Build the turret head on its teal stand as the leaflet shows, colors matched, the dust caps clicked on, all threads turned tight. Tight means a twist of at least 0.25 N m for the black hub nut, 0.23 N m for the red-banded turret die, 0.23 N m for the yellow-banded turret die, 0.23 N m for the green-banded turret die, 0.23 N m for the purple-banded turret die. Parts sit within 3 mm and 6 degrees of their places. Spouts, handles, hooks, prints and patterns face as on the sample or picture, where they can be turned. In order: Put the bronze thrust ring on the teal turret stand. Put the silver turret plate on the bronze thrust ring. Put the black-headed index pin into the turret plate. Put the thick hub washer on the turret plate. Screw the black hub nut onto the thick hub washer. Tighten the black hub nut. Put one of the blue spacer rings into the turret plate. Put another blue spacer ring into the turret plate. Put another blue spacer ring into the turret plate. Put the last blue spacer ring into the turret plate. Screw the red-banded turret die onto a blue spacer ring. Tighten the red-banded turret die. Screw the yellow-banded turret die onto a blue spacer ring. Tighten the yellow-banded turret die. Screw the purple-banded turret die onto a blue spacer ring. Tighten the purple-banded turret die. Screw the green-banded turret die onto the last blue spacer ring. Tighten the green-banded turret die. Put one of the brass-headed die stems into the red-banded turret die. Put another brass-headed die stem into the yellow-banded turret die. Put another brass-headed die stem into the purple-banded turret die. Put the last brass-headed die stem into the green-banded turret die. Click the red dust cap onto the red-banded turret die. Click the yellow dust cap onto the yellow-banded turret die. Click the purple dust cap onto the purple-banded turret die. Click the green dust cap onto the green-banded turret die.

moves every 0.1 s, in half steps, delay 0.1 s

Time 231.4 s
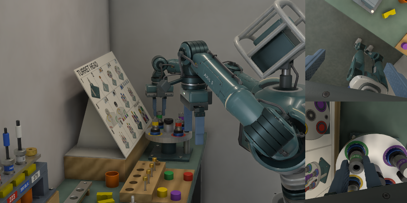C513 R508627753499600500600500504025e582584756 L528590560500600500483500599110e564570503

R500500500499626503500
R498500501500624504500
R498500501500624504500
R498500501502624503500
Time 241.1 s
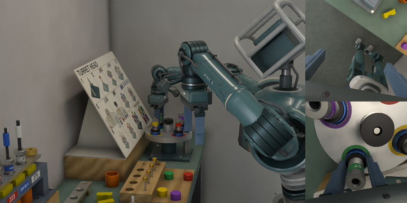C513 R508636753501600501455501411036e582586756 L528590560500600500483500599110e564570504

R501500502501622502500
R501500502501622502500
R500500500500490500500
hold
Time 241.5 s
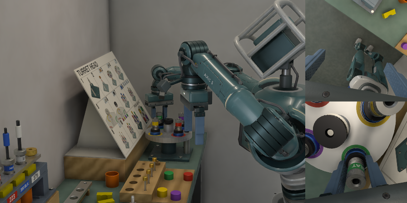C513 R508636753501600500405501468035e582585756 L528590560500600500483500599110e564570503

hold
hold
hold
R502500499501536497500
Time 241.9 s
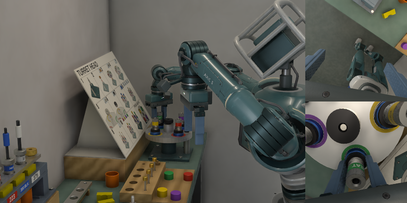C513 R508636753500600500418500443035e582586756 L528590560500600500483500599110e564570504

R502500499499574498500
R502500499499590498500e496492497
R502500499499588498500
R500500500500562500500
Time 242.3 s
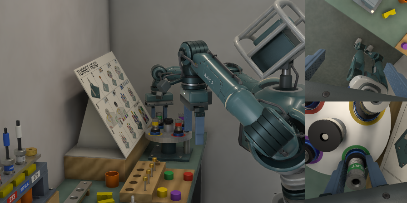C513 R508636753501600500401501485036e582585756 L528590560500600500483500599110e564570503

R501500502500530500500
hold
hold
R500500500500542500500
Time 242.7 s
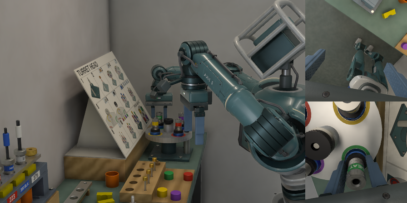C513 R508636753501600499400501504036e582585756 L528590560500600500483500599110e564570504

R500500500500574500500
R500500500500558500500
hold
R501500502499512498500
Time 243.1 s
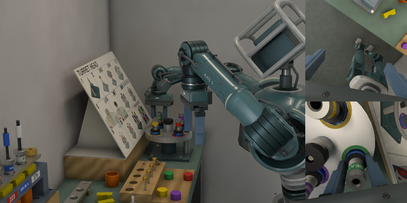C513 R508636753501600499407501536036e582585756 L528590560500600500483500599110e564570504

hold
hold
R500500500502506499510
R500500500502506499509
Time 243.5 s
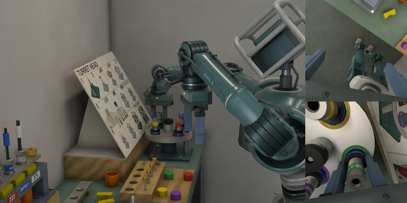C513 R508636753501600499407501537036e582585756 L528590560500600500483500599110e564570504

R500500500500504500500
hold
R500496500500500500460
R500482500500500500460
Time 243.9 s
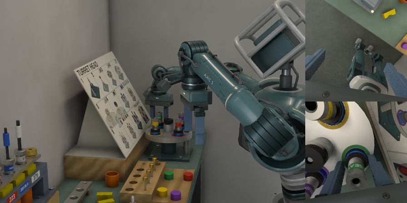C513 R508636753501600499408501539040e582585756 L528590560500600500483500599110e564570504

R499462498500500500464
R499426498
R498390492501494502500
R498394464499462503500
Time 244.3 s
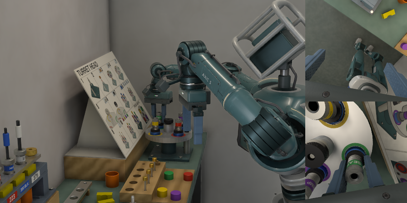C513 R508631753502600499408502539027e582584756 L528590561500600500483500599110e564570504

R495426434498426501500e486468487
R496440406497404502500
R495454386496396500500
R495472393499396498509
